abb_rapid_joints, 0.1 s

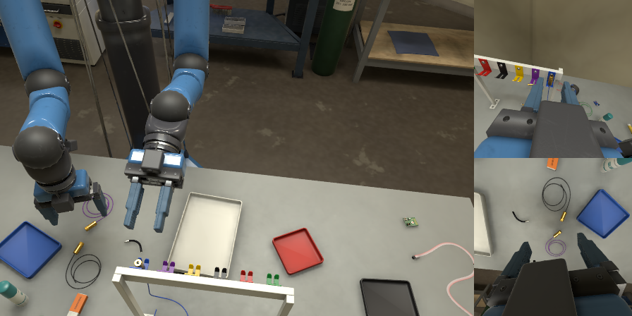R joints -9 25 90 0 -115 9, 564 -140 132, 0 0 -100, 0 -100 0, 94. L joints -16 20 98 6 -44 -5, 722 20 303, 91 -33 -26, -34 -94 1, 38. Torso joints 756. Base. Camera 1026 79 815, -61 19 -77, 24 97 5
T_ROB_R: MoveAbsJ [-8.8,24.8,89.8,0.0,-114.7,8.8], vmax, fine, tool0;
T_ROB_R: g_MoveTo 94.0;
T_ROB_L: MoveAbsJ [-15.5,20.1,98.5,6.2,-43.8,-5.1], vmax, fine, tool0;
T_ROB_L: g_MoveTo 38.0;
Set_torso [755.9];
Set_base [0.0,0.0,0.0];

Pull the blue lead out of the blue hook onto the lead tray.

T_ROB_R: MoveAbsJ [-8.8,24.9,89.7,0.0,-114.6,8.8], vmax, fine, tool0;
T_ROB_L: MoveAbsJ [-15.3,20.6,96.7,7.1,-42.6,-6.6], vmax, fine, tool0;
Set_base [0.2,0.0,0.0];
